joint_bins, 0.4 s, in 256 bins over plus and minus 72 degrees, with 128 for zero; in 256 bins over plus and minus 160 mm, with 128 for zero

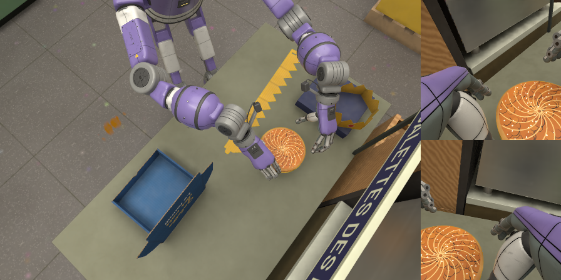R joints 103 14 -60 59 56 -60 36, 717 0 132, 0 31 -95, 99 14 5, 96, tips 15 -9 124, 21 104 125, 4 104 125, -13 104 122. L joints 89 23 -29 67 46 -75 23, 705 161 123, -2 -32 -95, -100 2 1, 96, tips 15 9 124, 21 -102 126, 4 -104 125, -12 -104 122. Torso joints 388. Base. Camera 866 -262 1018, -30 13 -95, 42 91 0

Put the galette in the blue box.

128 126 129 124 130 126 128 255 128 128 128 128 128 128 128 128 128 128 128 128 128 128 128 127 128 128 128 255 128 128 128 128 128 128 128 128 128 128 128 128 128 128 128 128
